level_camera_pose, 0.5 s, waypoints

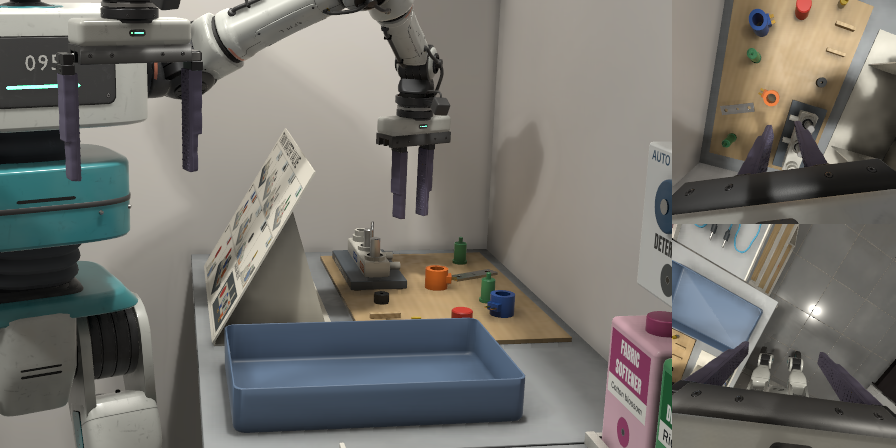R -229 234 1223, 0 100 0, -87 0 -49, 128. L 140 424 1852, -1 100 1, -83 0 -56, 40. Base. Camera 566, 0 24 97, 100 -2 0
R443558556500600500413500451128 L535606713499600501417500444040 B500500500

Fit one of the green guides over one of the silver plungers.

L567620688500600501403500477040
